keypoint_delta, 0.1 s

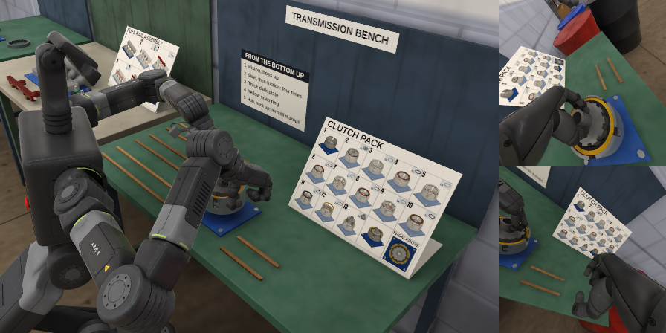R 8 623 795, 0 100 1, 82 -1 58, 20, tips 17 22 107, 17 71 108, 6 44 74, -10 41 66, -21 39 60. L -72 738 1057, 1 100 0, -83 1 56, 24, tips 7 -27 123, 25 -61 124, 8 -71 125, -10 -43 56, -22 -42 51. Base. Camera 1713, 1 55 84, 100 -2 0

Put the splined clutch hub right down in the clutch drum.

R500500501497500496504500501i500500500m500500500r500500500l500500500 L503500503513499494486500507t517462483i496514494m497524489r500500500l500500500 B500500500
